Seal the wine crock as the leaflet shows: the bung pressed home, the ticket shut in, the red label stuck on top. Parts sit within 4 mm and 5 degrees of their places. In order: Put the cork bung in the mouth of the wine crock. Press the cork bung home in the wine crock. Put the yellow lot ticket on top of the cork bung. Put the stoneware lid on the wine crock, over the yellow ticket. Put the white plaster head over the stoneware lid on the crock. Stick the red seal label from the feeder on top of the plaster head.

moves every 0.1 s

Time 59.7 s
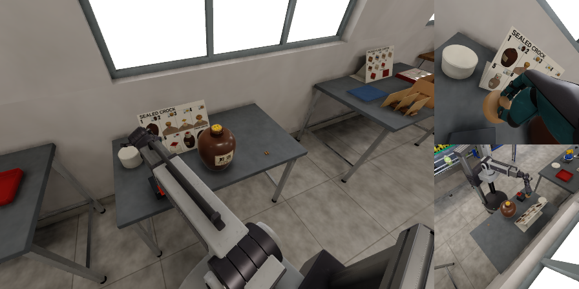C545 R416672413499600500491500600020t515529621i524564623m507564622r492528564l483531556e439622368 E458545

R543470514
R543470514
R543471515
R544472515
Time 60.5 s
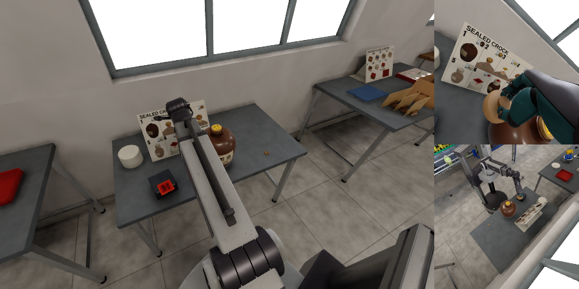C545 R455646426500600500490500600020t515529621i524564623m507564622r492528564l483531556e472601377 E458545

R546475515
R546476515
R546477515
R547478515
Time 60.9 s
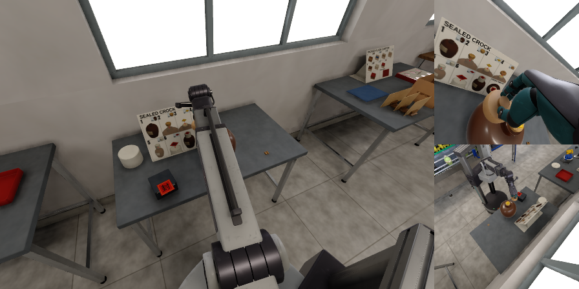C545 R476635433499600500490500599020t515529621i524564623m507564622r492528564l483531556e489592382 E458545

R548479515
R547481515500499499500t503517494i498491498m499493498
R546483514
R535488511
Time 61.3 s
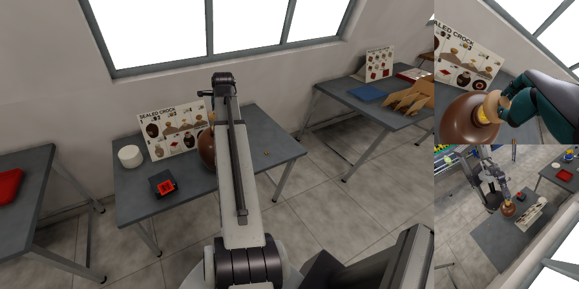C545 R498627439500600499489501599020t515529621i524564623m506564623r492528564l483531556e507585389 E458545

R515495505
hold
hold
R499500501
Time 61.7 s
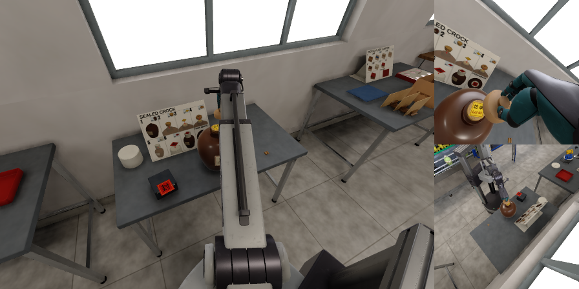C545 R502626440500600500489500599020t516529621i524565623m506564623r492528564l483531556e510584390 E458545

hold
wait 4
R498500500t501516495i499489497
hold
hold
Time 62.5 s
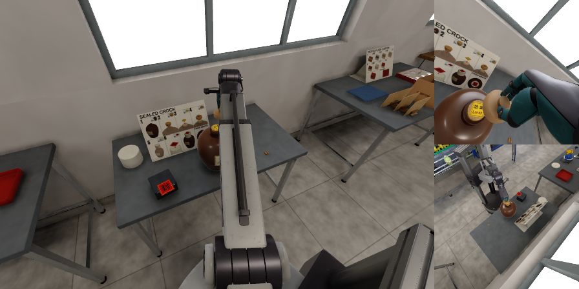C545 R501626440500600500489500599020t515529621i524564623m506564623r492528564l483531556e510584390 E458545

hold
R492512497
R487525494501500501500
R486530493
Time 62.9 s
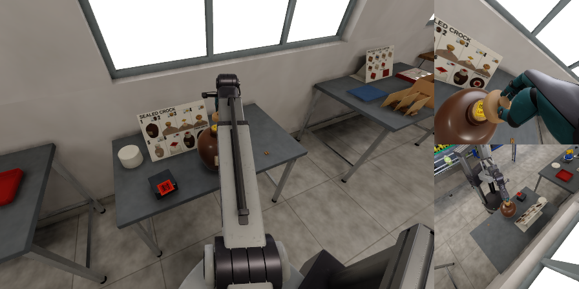C545 R499631439500600500489500599020t515529621i524564623m506564623r492528564l483531556e507589388 E458545

R488530494
R492526497
R497521500
R499516501
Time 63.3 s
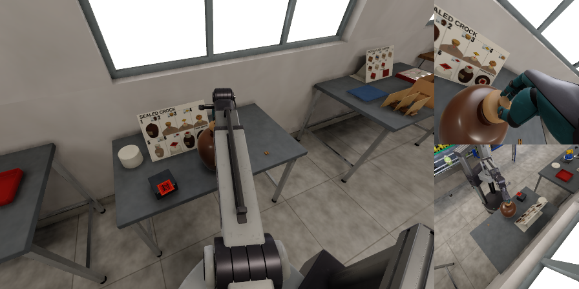C545 R495643437499600501489499599020t515529621i524564623m506564623r492528564l483531556e505599385 E458545

R500510500
R500505500
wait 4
Rt502509498i499495499m500496499r500500499
Rt500499500i500499500m500499500r500500499
Ri500501500m500501500r499500500
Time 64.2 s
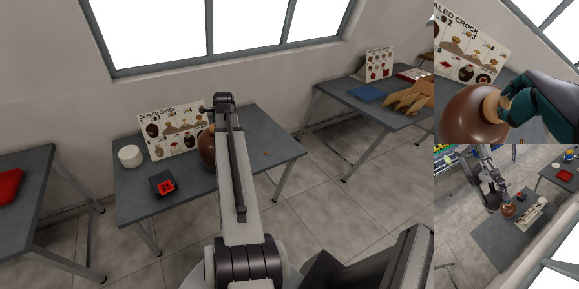C545 R495646437499600501489499599022t515527622i524564623m506565623r492528564l483531556e505601385 E458545

Rr499500500
Rt500500499i500501500m500501500r500500499
Rt500499500i500501500m500502500r500500499
Rt500495500i500505500m500506500r501500500l500500501
Rt500492501i500509500m500512500r500500503l500500506
Ri499509500m500511500r500502509l500500509
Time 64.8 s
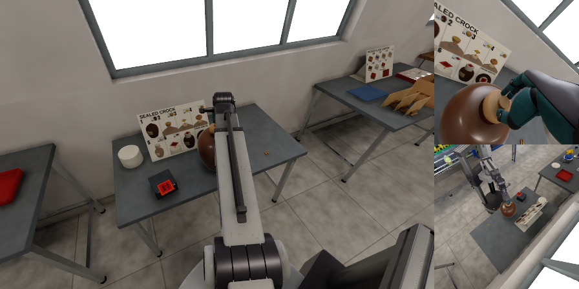C545 R495646437499600501489499599034t514522622i525570623m506572623r492528566l483531558e505601385 E458545

R499500501m500505500l500501510
Rt501499500r499501504l500501505
Rm500499500r499501503l500500502
R499494501m500499500r499501503l500501502
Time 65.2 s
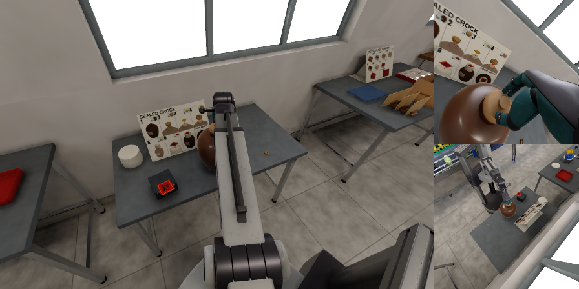C545 R495646437499600501489499599042t515519622i524576623m506577623r491530575l482532566e505601385 E458545

R499484501r500501503
R499477500l500501502
R500476500l500500502
R500481501l500500503
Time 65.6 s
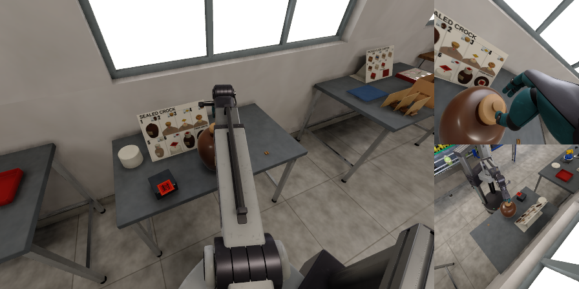C545 R495637437499600501489499599042t515519622i524576623m506576623r491531578l482533568e505594385 E458545

R499491501l500500501
Rl500500501
Rl500500501
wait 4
Rt500498501i500503500
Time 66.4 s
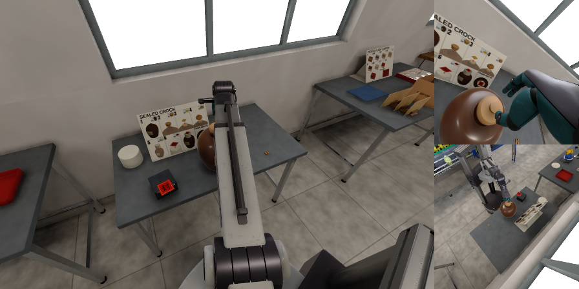C545 R495635437499600501489499599042t515519622i524576623m506576623r491531578l482532570e505592386 E458545

Rt499486503i500518498m500510500r499502506l500501502
Rt498466499i499538489m500526497r497518525l497508516
Rt498455488i498545479m499542488r494559536l490536532
Rt500461481i498530482m498543481r496584520l487573518
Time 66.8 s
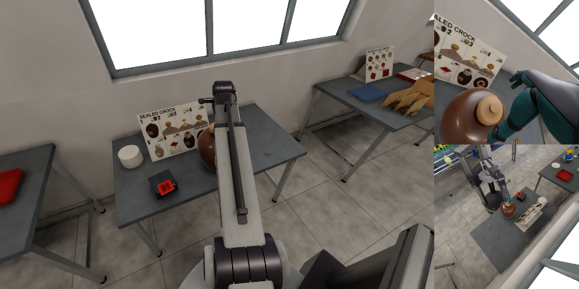C545 R495635437499600501489499599093t513478618i522619608m506611616r487570614l476555598e505592386 E458545

Rt500478485i498515488r499574497l489575494
Rt502492492i499508494m499513491r502541487l494553476
Rt501497496i500505496r502516491l500522480
Rr501509494l501508490
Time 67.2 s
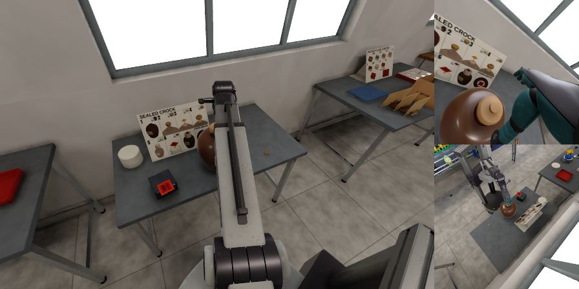C545 R495635437499600501489499599093t515464606i521630599m504631604r488628603l468622579e505592386 E458545

R488504500500498500500t500502501i500495504m500496503r500498503l503497504
R468510500500496500500t500505503m500495505r500495505l502496505
R453514499500494500500t500505503i500495504m500495504r500494505l501496505
R448515498499493500500t500506503i500496504m500496504
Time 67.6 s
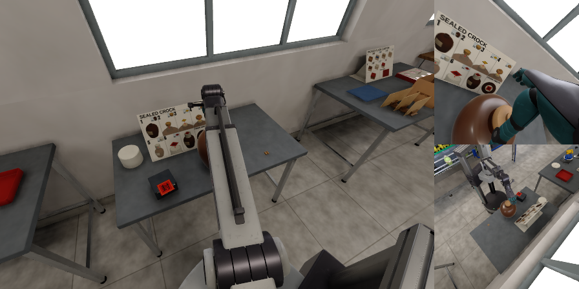C545 R480639436500600500482500598093t515468608i521625604m504626608r488625607l470619584e496595386 E458545

R447516497499492500500t500504503i500498502m500499501
R447515497499492500500t501501501i500500501
R447515496499492500500t501502502i500499501m500499501
R447515496500492500500t500500499
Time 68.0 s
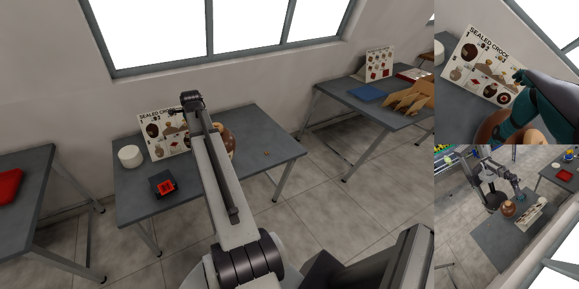C545 R457646434501600499470501595093t515472611i521623606m504625610r488624607l470618584e479600386 E458545

R447514496500493501500t500500499
R447514495499493501500
R447513495499492500500
R447513495500492500500
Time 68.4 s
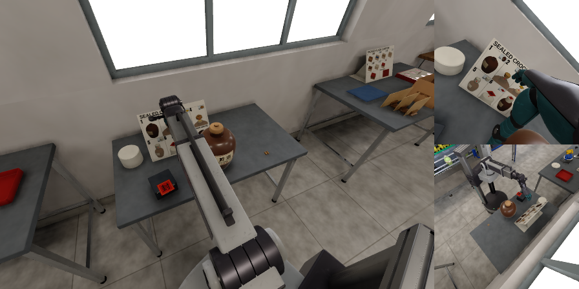C545 R433652432502600498459502591093t515472611i521622606m504624610r488624607l470618584e462605387 E458545

R448514495500492501500
R448514496499493501500
R448515496499493500500
R448516497500492500500
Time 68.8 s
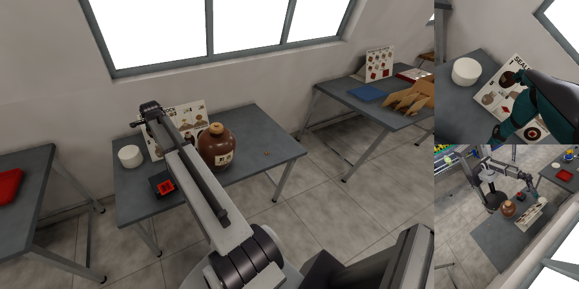C545 R410659429502600497449503586093t515472611i521622607m504624610r488624607l470618584e443610388 E458545

R449518499500492501500
R449520501499492501500
R451521504499493500500
R453525506499493500500
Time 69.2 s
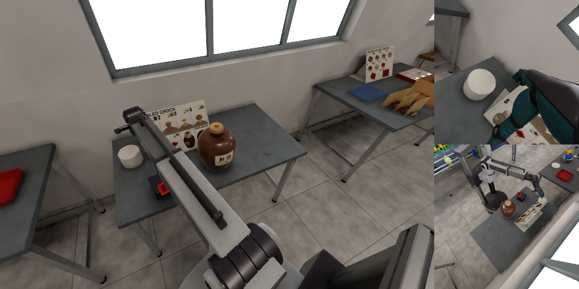C545 R387668429503600496440505580093t515472611i521622607m504624610r488624607l470618584e425617392 E458545

R454527509500492501500
R457530513500492501500
R460532516500493500500
R464533519500493500500
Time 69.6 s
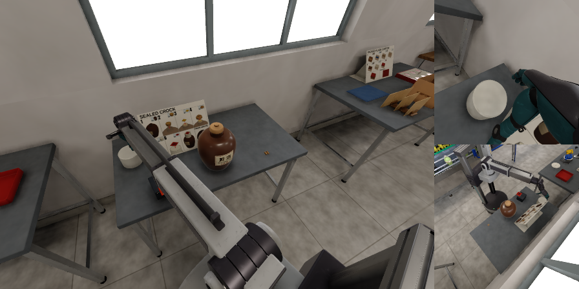C545 R368682434504600496431506572093t515472611i521622607m504624610r488624607l470618584e408628400 E458545

R474525516500494501500
R488511508
hold
hold
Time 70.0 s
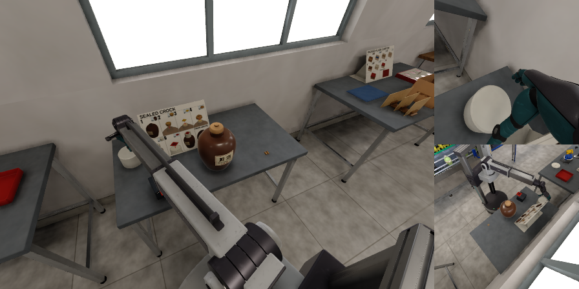C545 R363687437504600496428505569093t515472611i521622607m504624610r488624607l470618584e402634405 E458545

hold
R501500501
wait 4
R501499501
R502499501
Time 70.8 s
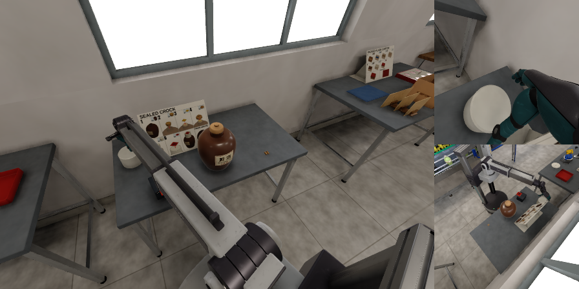C545 R363687437504600497428505569093t515472611i521622607m504624610r488624607l470618584e402634405 E458545

hold
hold
hold
R498517500
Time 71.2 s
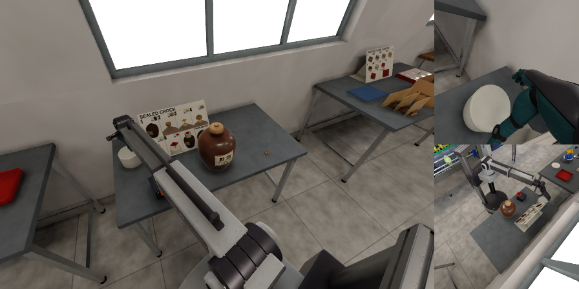C545 R364687438503600497428505569093t515472611i521622607m504624610r488624607l470618584e402634405 E458545

R495533499
R496531500
R499523500
R501518500
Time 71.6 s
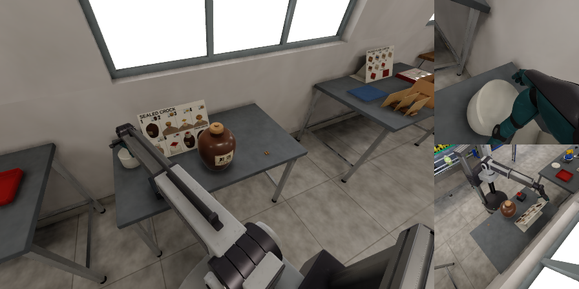C545 R362700437504600496428505569093t515472611i521622607m504624610r488624607l470618584e401645405 E458545

R500517500
R500510500
hold
hold
hold
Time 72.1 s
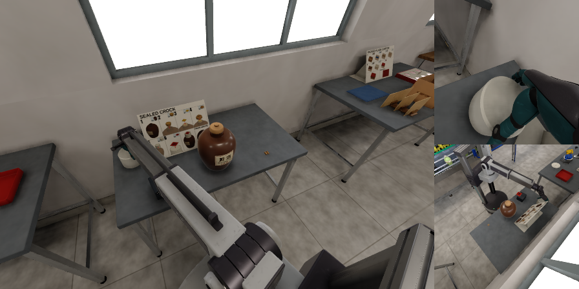C545 R362704437504600497428505569093t515472611i521622607m504624610r488624607l470618584e401649405 E458545

hold
R500500501
R499500500t501500502i500497502m500498502r500497502
Rt500504504i500494504m500495504r500494505l501497503
Rt500509506i500491506m500491506r500491507l502494506
Rt500511506i500490507m500490507r500489507l502492508
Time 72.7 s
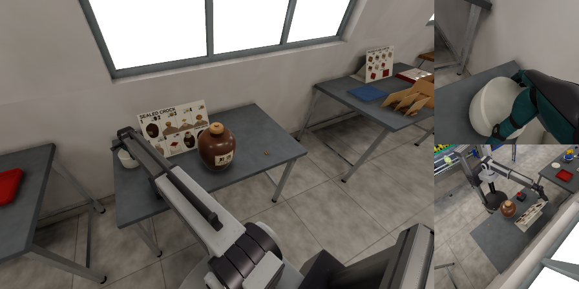C545 R362704437504600497428505569093t515476614i521617611m504619614r488618612l471615587e401649405 E458545

Rt500507505i500492506m500489507r500489506l501491508
Rt500499502i500499500m500499501r500496502l500494505
R501502500t500507502i500494502m500497499
Rt500523507i500487504m500494500r500498501
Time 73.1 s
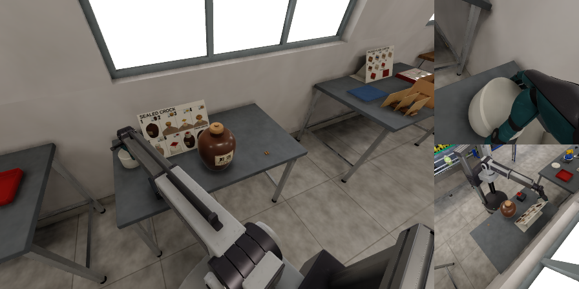C545 R362704437503600497428505569093t516479618i521614613m504614618r488612616l472607595e401649405 E458545

Rt502534508i499481505m500490501r500494502
Rt501532508m500490502
Rt501534507i499477507m500485504r501493502l500498501
Rt500536504r501495502l500497502
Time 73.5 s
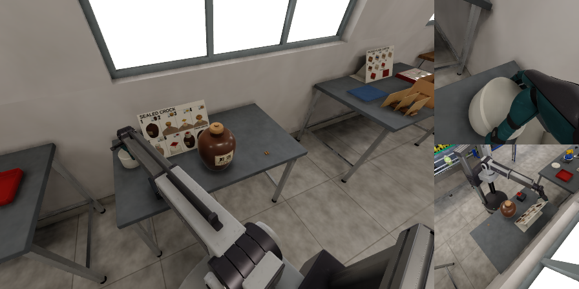C545 R362703437504600496428505569093t516482620i521613613m504613617r487611616l472606596e400648405 E458545

Rt499536504r501496501
hold
hold
hold
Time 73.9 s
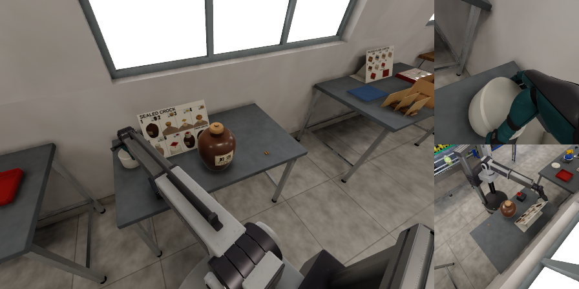C545 R362704437503600497428504569093t516483619i521613613m504613618r487611616l472604597e401649404 E458545

hold
R501498501t498534505r501497501
R501495501
R501491501
R500488500
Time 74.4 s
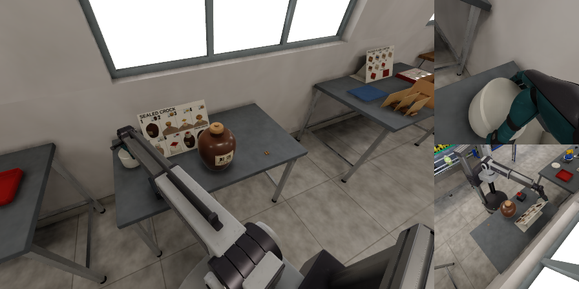C545 R365701433503600497428505569093t515483619i522612614m504613618r488611616l472604597e404647400 E458545

R500489500
R500491500
hold
hold
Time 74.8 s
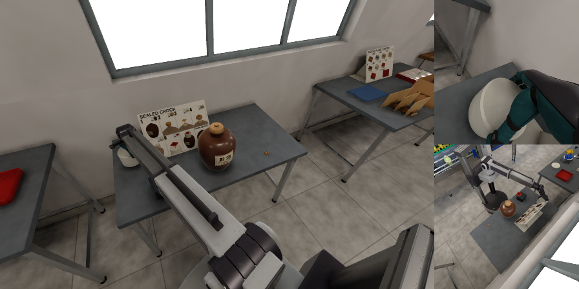C545 R362700437504600496428505569093t514482619i522612614m504613618r488611616l472604597e401645404 E458545

hold
R501493500
R501488500t500533505i498478506r502497501
R503482499500501500500
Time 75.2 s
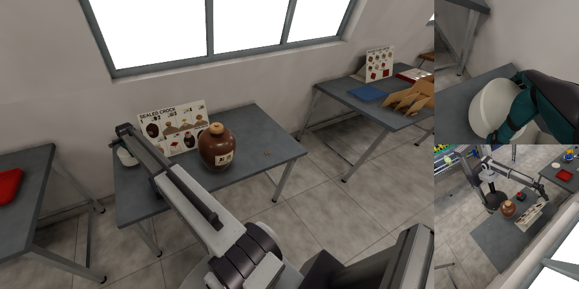C545 R362697437503600496428505569093t514482618i521612614m504612619r488611616l472604597e401644404 E458545

R506477496500502500500
R511472493500503500500
R516468491500503500500
R523464491500504499500
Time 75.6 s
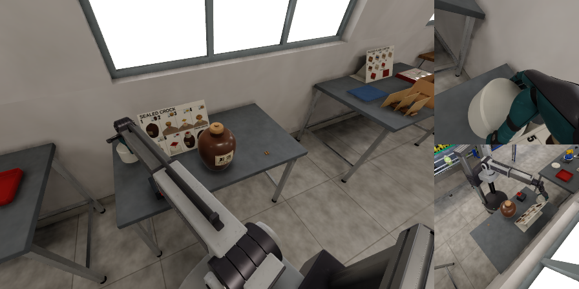C545 R368685434503600496431505572093t514482618i521611614m504612619r488610616l472604597e405634400 E458545

R528461492500505499500
R532460493500506500500
R536460494500506500500
R539462496500506500500t501534506m501488503r500497501
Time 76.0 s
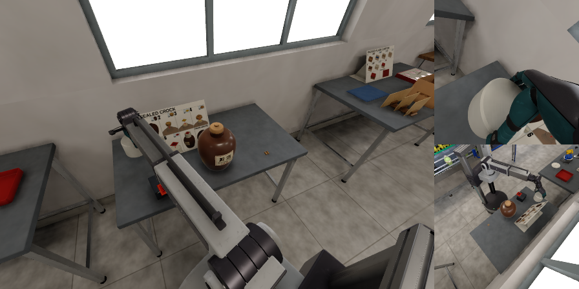C545 R383668431503600497438504578093t515482618i521611614m504612619r488610616l472604597e417620395 E458545

R540463497500506500500
R542465499500506499500
R543466500499506499500
R544468501499506499500
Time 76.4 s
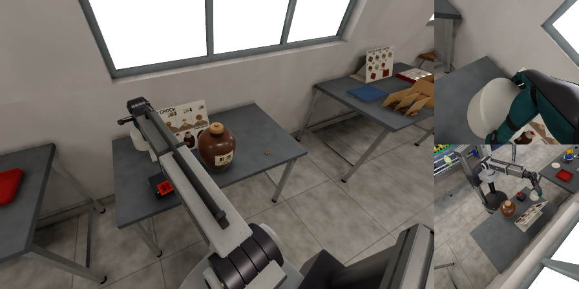C545 R401654430502600496446504584093t516481618i521611614m504612619r488610616l472604597e432607391 E458545

R544469501500506500500
R545471502500506500500
R546472503500506499500
R547472504500506499500
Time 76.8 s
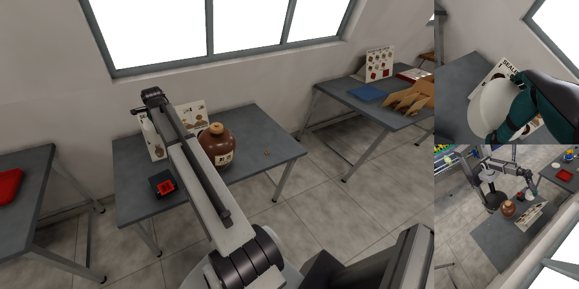C545 R421642431502600496454504589093t516481618i521611614m504612619r488609616l472604597e448597389 E458545

R548473504500506499500
R548475504500506499500t499534505i498480505m501488502r501497501
R548477505500506500500
R549478506500506500500
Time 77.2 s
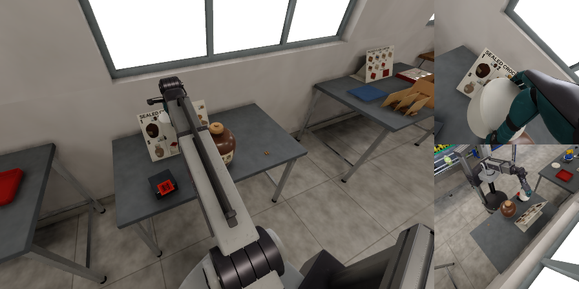C545 R442632433501600497462503592093t516481618i521611614m504612619r488609616l472604597e464589388 E458545

R549478506500506499500
R549480506499506499500
R550482507500506499500
R550484507500506499500
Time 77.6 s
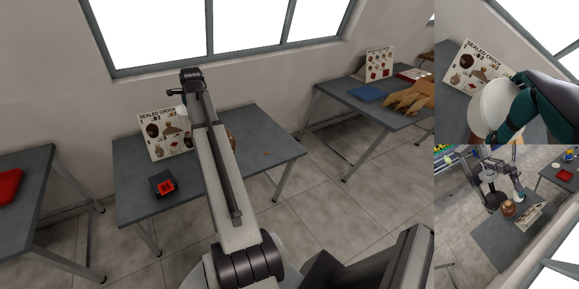C545 R465624435501600497471503596093t515481618i521611614m504611619r488609616l472604597e481582389 E458545

R551484507500506499500
R550486507500506499500
R548488507500506500500t498534506m501489502r501496502
R544491506500505500500
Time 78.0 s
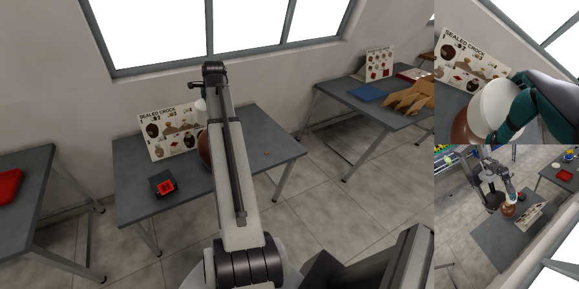C545 R486619438500600496480503598093t515481618i521611614m504611619r488609616l472604597e498578390 E458545

R541494506500505499500
R536495506500504499500r501494502
R531496505500504499500
R527498504500504499500
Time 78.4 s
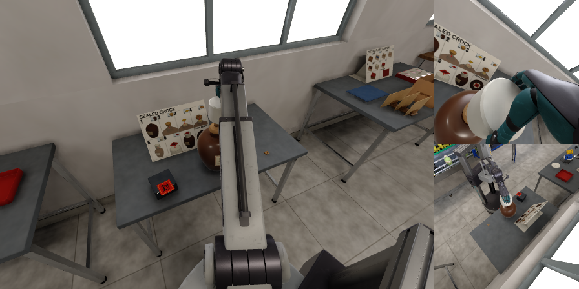C545 R502618441500600496486504599093t514481618i521611614m505611619r488609617l472604597e510577392 E458545

R522499504
R518499503500502499500
R514498502
R509498501500501500500
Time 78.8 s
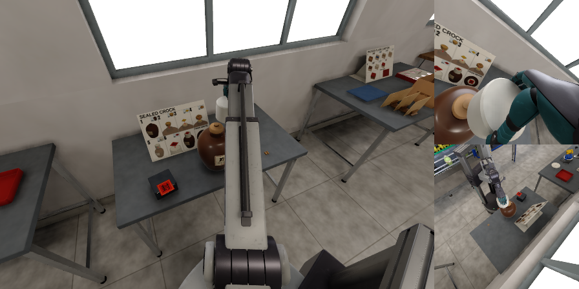C545 R510618442500600496488504599093t514481618i521611614m505611619r488609617l472604597e516577393 E458545

R504498501500501500500t500534506
R501498501
hold
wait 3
R498498500
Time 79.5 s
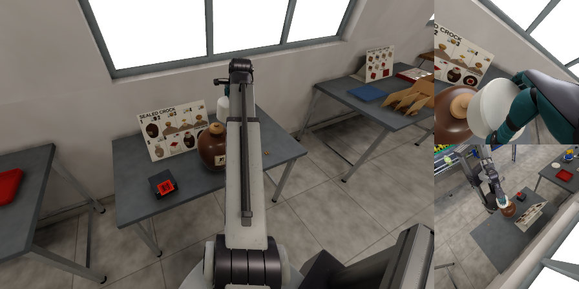C545 R511619442500600496489504599093t515481618i521611614m505611619r488609617l472604597e517577393 E458545

hold
hold
R499497500
hold
hold
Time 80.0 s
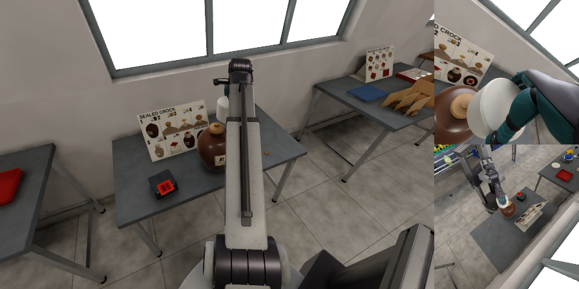C545 R511619442500600496489504599093t515481618i521611614m505611619r488609617l472604597e517577393 E458545

R497498500
R495499499
R491500498
R488500497
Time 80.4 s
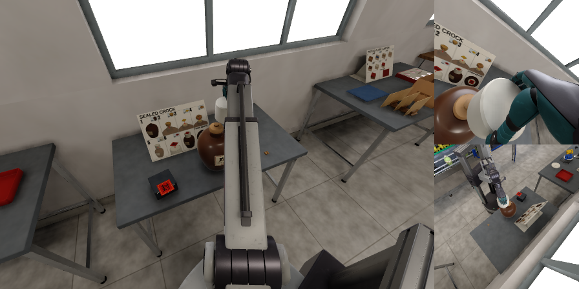C545 R508619441500600496489504599093t515481618i521611614m505611619r488609617l472604597e515578393 E458545

R483501496
R480502495
R478502494501500500500
R479503494t501533506m500490502r501493502
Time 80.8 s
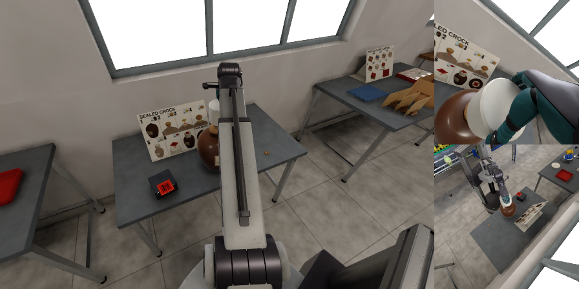C545 R499621439500600497489503599093t515481618i521611614m505611619r488609617l472604597e509579390 E458545

R482505496
R487508498
R492513499t498534505r501495502
R497518499
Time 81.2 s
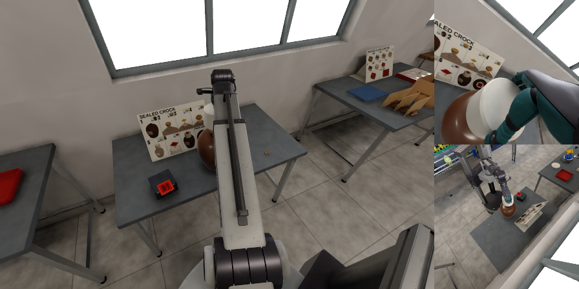C545 R495627438500600497489503599093t516481618i521611614m504611619r488608617l472604597e504584388 E458545

R500521500
R500523500t498534506i499481505r501493502
R499523500
R499521500
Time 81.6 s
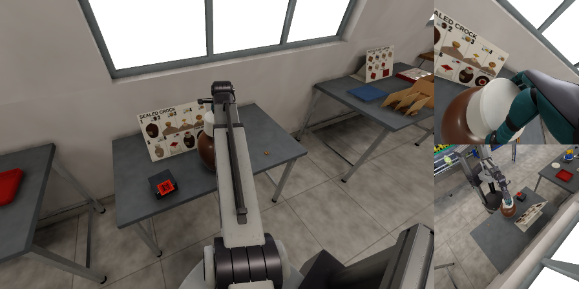C545 R495638438500600497489503599093t516481618i521610615m504611619r488608617l472604597e504593388 E458545

R499516500
R499511500
R499506500t497534506r501494502
R500505500
